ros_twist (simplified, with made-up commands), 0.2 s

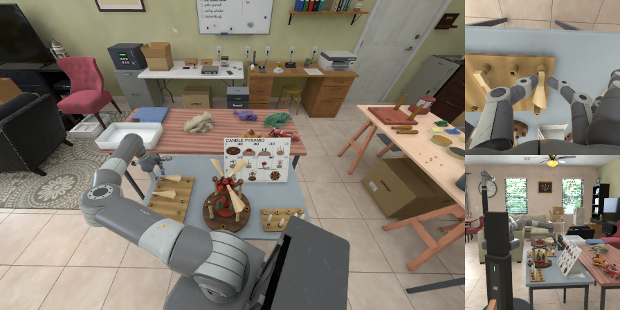R 680 -260 60, -15 -16 -98, 47 -88 7, 16, tips 0 -21 176, 30 124 157, 0 18 178, -30 122 160. Base. Head -61 44. Camera -19 85 864, 35 -62 -70, -87 -49 0

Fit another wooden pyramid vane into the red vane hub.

twist: {linear: {x: 0.001, y: 0.002, z: -0.031}, angular: {x: 0.00, y: 0.00, z: 0.00}}
gripper: {position: 0.009}
thumb: {thumb_x: 0.000, thumb_y: 0.011, thumb_z: 0.000}
index: {index_x: 0.000, index_y: 0.000, index_z: 0.000}
middle: {middle_x: 0.000, middle_y: -0.013, middle_z: 0.000}
ring: {ring_x: 0.000, ring_y: 0.000, ring_z: 0.000}
cmd_vel: {linear: {x: 0.000, y: 0.000}, angular: {z: 0.00}}
head: {pan: 0.00, tilt: 0.00}
